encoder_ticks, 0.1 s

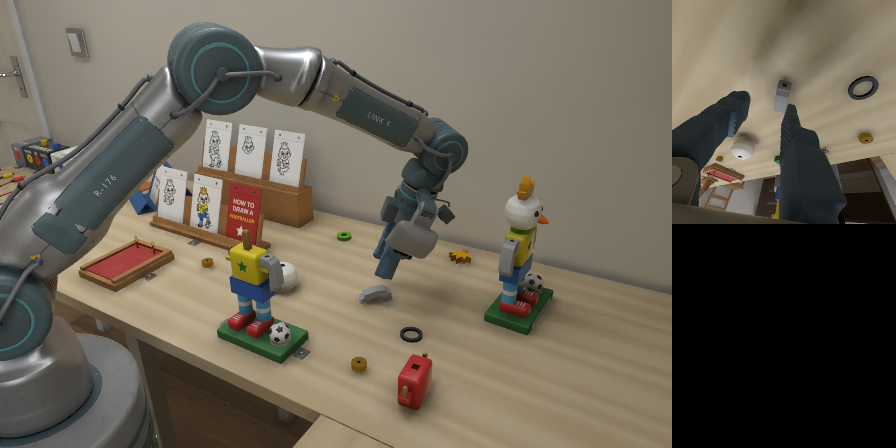R joints -3 44 76 9 78 -161, 609 65 830, -31 14 -94, -34 -94 -3, 42. Torso joints 28. Camera 258 -709 1329, 29 86 -43, 94 -33 -3
2018,2546,2918,2153,2930,217,42,28

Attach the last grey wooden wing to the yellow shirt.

2007,2554,2916,2130,2933,193,42,28
